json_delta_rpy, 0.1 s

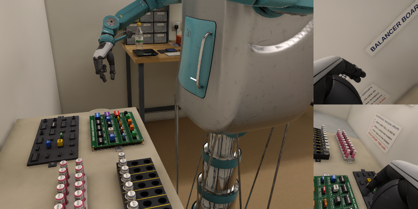R 334 -312 185, -15 26 -95, 70 71 9, 18, tips 15 24 124, 15 70 125, 6 43 74. L 516 -36 506, 0 0 -100, -100 0 0, 96, tips 15 12 123, 21 -106 124, 4 -106 125. Base. Camera 397 654 476, -23 -89 -39, -97 25 0

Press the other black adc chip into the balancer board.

{"right": {"position": {"x": -1.4, "y": -0.8, "z": 1.5}, "rotation": {"roll": -0.3, "pitch": 1.1, "yaw": -2.7}, "grip": 0.19}}
